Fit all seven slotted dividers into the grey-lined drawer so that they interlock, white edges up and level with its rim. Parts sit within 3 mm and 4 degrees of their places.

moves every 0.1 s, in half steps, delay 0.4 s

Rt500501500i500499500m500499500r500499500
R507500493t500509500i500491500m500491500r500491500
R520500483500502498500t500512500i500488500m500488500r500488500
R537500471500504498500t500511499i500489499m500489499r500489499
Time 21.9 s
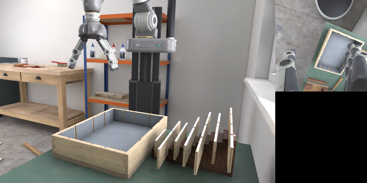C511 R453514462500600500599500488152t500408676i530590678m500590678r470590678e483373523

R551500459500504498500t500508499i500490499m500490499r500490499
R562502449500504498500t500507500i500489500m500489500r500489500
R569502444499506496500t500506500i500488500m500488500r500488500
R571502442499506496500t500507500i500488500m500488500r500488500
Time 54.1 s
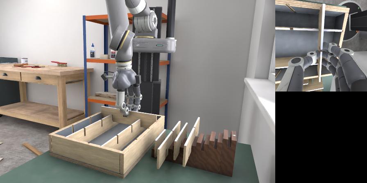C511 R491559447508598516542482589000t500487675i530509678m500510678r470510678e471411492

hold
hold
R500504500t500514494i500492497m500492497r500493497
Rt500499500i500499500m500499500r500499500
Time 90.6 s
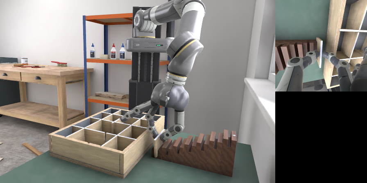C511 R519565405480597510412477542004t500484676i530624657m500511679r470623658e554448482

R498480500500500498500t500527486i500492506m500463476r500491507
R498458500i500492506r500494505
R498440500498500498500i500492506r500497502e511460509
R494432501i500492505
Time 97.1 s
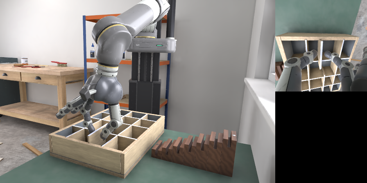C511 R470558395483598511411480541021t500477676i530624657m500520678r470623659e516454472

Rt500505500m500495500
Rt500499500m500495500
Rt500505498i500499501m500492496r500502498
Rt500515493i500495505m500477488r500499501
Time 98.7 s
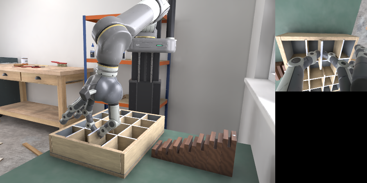C511 R470558395483598511411480541000t500487675i530606671m500509677r470606671e517453472

Ri500497501r500496502
hold
R498500500498502500500
R498502500496502499500i500497501r500498501
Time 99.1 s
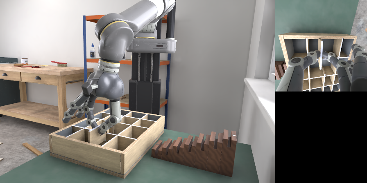C511 R471556396482598507411481542000t500487675i530601674m500509677r470600674e522449473

R500504500496500499500
R500506502
R500506500
R500510500
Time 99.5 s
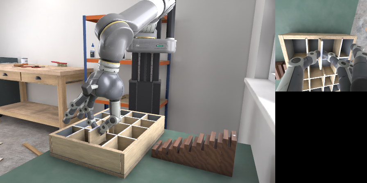C511 R470556395482598506412481543000t500487675i530598675m500509677r470596676e522448473

R500512500
R500512500502500500500
R500516500504500497500
R498526500
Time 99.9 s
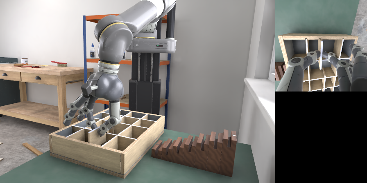C511 R470558395483598505412482543000t500487675i530595676m500509677r470595676e522449473

R498528500
R500524500
R500516500
R500508500
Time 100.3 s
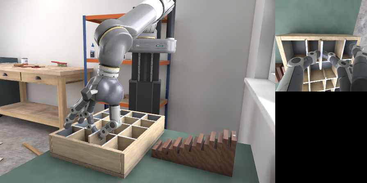C511 R471561395483598506411482543000t500487675i530595676m500509677r470595676e520451472

hold
hold
Rt500513494m500479490
Rt500499500m500499500r500499500
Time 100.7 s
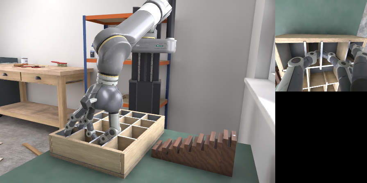C511 R470565395484598507411482543000t500487675i530595676m500509677r470596676e519455472

Rt500498500m500501500r500499500
Rt500497500m500502500r500500501
R500504500502500500500t500496500m500503500r500500501
Rt500493501i500508496m500507500r500506497
Rt500491501i500518490m500507500r500513492
Rt500490501i500520488r500522486
Rt500490501i500518488r500520487
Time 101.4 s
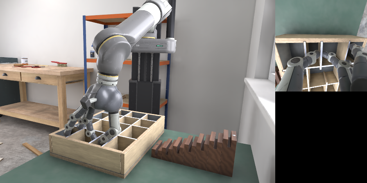C511 R470565395484598506411483543003t500485675i530595676m500512678r470597676e518456472

R506506499t500490501i500513490r500513490
R508496499t500490502i500509493r500507494
R510476497t500490502
R508454497t500491502i500503498
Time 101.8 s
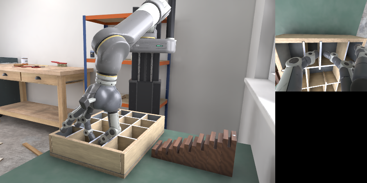C511 R469565396484598507411483543014t500481674i530613666m500518678r470613667e518456472

R502432502500500500500t500497501r500505496
R501420508500500498500t500505500r500504496
R504414516497500496500t500507500r500503497
R505414526497500492500
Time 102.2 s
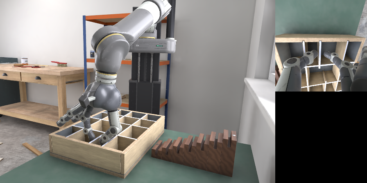C511 R470562395484599507411483543022t500473676i530624658m500519678r470621661e519451472

R506410533496500488500i500502498
R507410539496500486500
R507414539496500486500t500501500e508414529
R506424533498500488500
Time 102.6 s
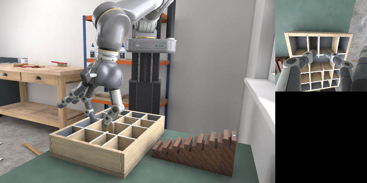C511 R471547397486599505411485543021t500475676i530623658m500519678r470624657e523439474

R505442526499500490500
R502466516
R501486508
R502498502502500498500
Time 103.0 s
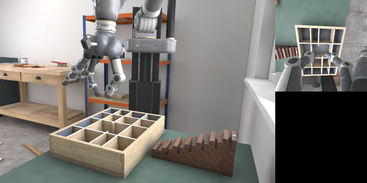C511 R473527405495600501410495543018t500478676i530623659m500519678r470625657e526418480

R500500500
hold
hold
hold
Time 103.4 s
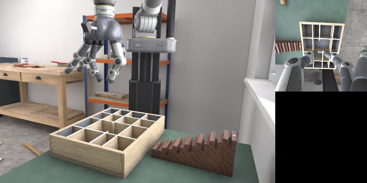C511 R474518409500600500410500543017t500478676i530623659m500519678r470625657e525410484

hold
hold
hold
hold
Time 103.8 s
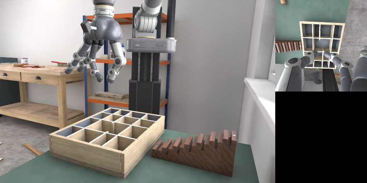C511 R474518409500600500410500543017t500478676i530623659m500519678r470625657e525410483

hold
hold
hold
hold
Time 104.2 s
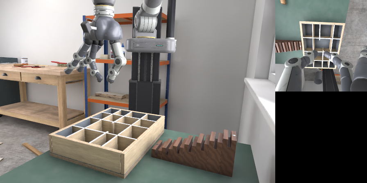C511 R474518409500600500410500543017t500478676i530623659m500519678r470625657e525410483

hold
hold
hold
hold
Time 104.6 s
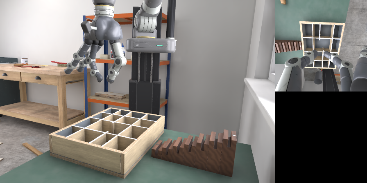C511 R474519409500600500410500543017t500478676i530623659m500519678r470625657e525410483

done
